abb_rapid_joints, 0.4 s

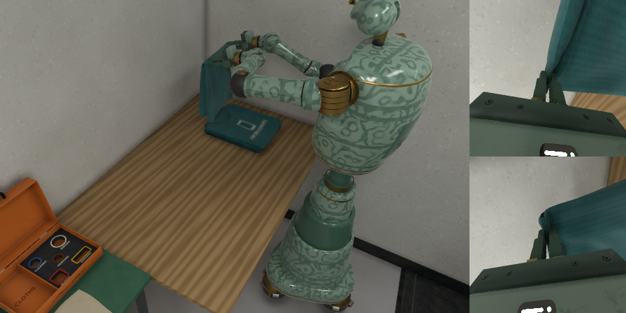R joints 47 -1 -24 73 17 -52 -64, 711 -59 418, 92 25 -31, -30 -9 -95, 7. L joints 81 19 -93 85 36 -95 34, 661 120 420, 92 25 -31, -29 -9 -95, 7. Torso joints 503. Base. Camera -378 1222 1203, 47 -59 -66, -75 -66 6
T_ROB_R: MoveAbsJ [46.9,-1.5,-23.5,73.4,17.0,-51.8,-63.5], vmax, fine, tool0;
T_ROB_R: g_MoveTo 7.5;
T_ROB_L: MoveAbsJ [81.1,19.3,-93.4,84.7,36.3,-95.4,34.1], vmax, fine, tool0;
T_ROB_L: g_MoveTo 7.4;
Set_torso [503.4];
Set_base [0.0,0.0,0.0];

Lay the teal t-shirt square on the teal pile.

T_ROB_R: MoveAbsJ [51.8,-0.8,-24.9,61.0,17.2,-40.6,-66.6], vmax, fine, tool0;
T_ROB_R: g_MoveTo 4.4;
T_ROB_L: MoveAbsJ [80.8,13.8,-95.1,72.4,31.8,-86.7,31.7], vmax, fine, tool0;
T_ROB_L: g_MoveTo 4.4;
